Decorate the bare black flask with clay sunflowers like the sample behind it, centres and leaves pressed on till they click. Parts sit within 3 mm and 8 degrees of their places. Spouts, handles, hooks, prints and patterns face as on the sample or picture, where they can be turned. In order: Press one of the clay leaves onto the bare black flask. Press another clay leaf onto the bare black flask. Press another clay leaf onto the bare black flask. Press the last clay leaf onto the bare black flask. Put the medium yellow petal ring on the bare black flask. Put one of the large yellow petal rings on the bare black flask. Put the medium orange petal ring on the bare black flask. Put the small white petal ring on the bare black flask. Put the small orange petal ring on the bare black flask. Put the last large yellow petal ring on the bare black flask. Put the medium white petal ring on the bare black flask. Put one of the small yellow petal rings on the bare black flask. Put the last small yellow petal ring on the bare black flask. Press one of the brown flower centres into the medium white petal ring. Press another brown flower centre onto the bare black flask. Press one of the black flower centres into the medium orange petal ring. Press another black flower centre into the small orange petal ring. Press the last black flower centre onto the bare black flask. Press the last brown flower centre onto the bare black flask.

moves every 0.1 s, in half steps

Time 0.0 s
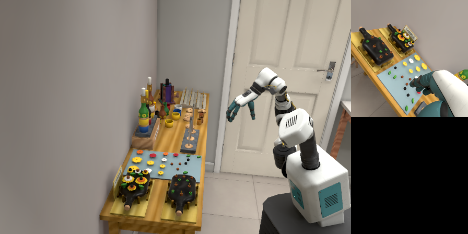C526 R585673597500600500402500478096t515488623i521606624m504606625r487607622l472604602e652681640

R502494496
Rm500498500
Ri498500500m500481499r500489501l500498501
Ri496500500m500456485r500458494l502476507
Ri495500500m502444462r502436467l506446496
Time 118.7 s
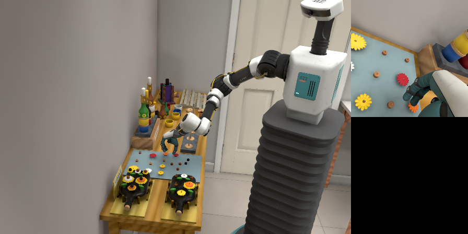C526 R500729612500600500417500556037t515521624i524573626m506573625r490540566l479539560e568653659

R477528570500510500500
R485526550502506500500
R491522532502504500500
R496518516
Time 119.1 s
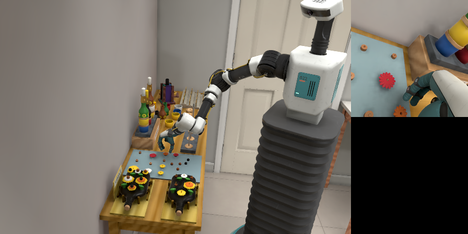C526 R496735624500600500420500560037t515521624i524573626m506573625r490540566l479539560e567650661

R498516506
R500510498
hold
hold
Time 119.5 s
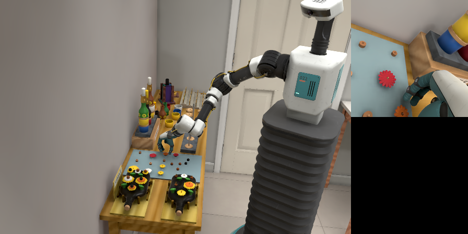C526 R496738625500600500420500560037t515521624i524573626m506573625r490540566l479539560e569653660

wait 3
R500496498
hold
hold
R500506498
R500514498
R502516498
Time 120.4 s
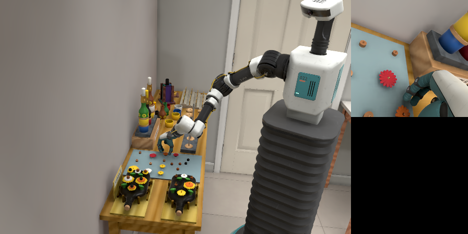C526 R496739625500600500420500560037t515521624i524573626m506573625r490540566l479539560e571656659

R502510498
R502504498
hold
hold
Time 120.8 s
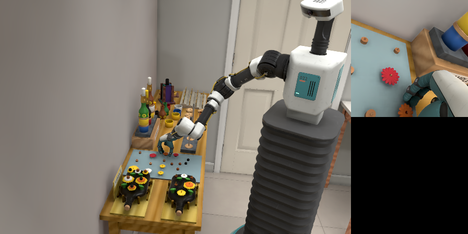C526 R496741625500600500420500560037t515521624i524573626m506573625r490540566l479539560e572658658

Rt500505500i500494500m500495500
hold
Ri500494500m500495500
Rt500504500i500494500m500495500
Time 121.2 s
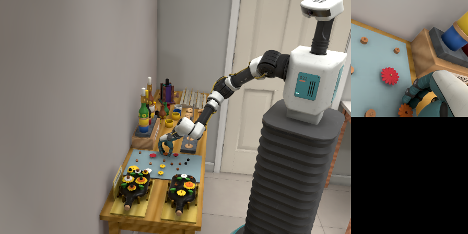C526 R496741625500600500420500560027t515525624i524567626m506568625r490540566l479539560e572658658

Rt500501500i500494500m500495500
Rt500499500i500499500m500498500
Rt500505499i499497499m500499499l500500499
Rt501510498i499496498m500498498r500500497l501500497
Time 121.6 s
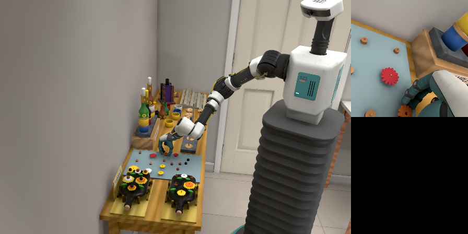C526 R496741625500600500420500560026t515525624i524565626m506566625r490540566l479539559e572658658

hold
R500492498t501509498i499495499m500496499r500500497
R500486498r500500497l501500497
R500480498i499494499
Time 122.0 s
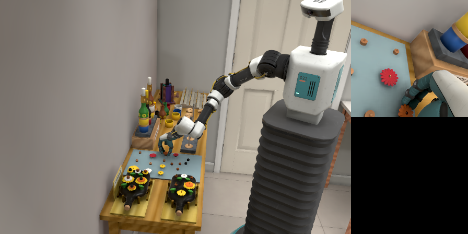C526 R496740625500600500420500560024t515527624i524565626m506566625r491540562l479539556e571657658

R502476496r500500497
R502474490r500500497l500500498
R504476482
R507474468
